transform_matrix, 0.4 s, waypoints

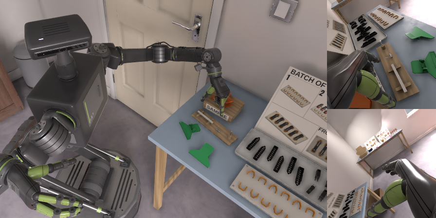R 224 -405 336, 85 46 -27, 49 -87 6, 96, tips 15 -12 123, 21 106 124, 4 106 125, -13 107 122, -28 104 102. L 564 177 62, -16 -21 -97, -78 63 -1, 70, tips 15 11 123, 15 -104 124, 6 -43 74, -10 -40 66, -22 -39 60. Base. Camera 447 -649 892, -8 68 -73, 98 17 5
right matrix: 0.209 0.488 0.847 0.224 0.187 -0.870 0.455 -0.405 0.960 0.064 -0.273 0.336; gripper: 0.096; thumb: 0.015 -0.012 0.123; index: 0.021 0.106 0.124; middle: 0.004 0.106 0.125; ring: -0.013 0.107 0.122; little: -0.028 0.104 0.102
left matrix: -0.611 -0.775 -0.158 0.564 -0.748 0.631 -0.205 0.177 0.259 -0.007 -0.966 0.062; gripper: 0.070; thumb: 0.015 0.011 0.123; index: 0.015 -0.104 0.124; middle: 0.006 -0.043 0.074; ring: -0.010 -0.040 0.066; little: -0.022 -0.039 0.060
base: 0.000 0.000 0.000

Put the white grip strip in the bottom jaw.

right matrix: 0.209 0.488 0.847 0.224 0.188 -0.870 0.455 -0.405 0.960 0.064 -0.274 0.336
left matrix: -0.603 -0.781 -0.164 0.544 -0.753 0.625 -0.206 0.152 0.263 0.000 -0.965 0.037; thumb: 0.015 0.011 0.124
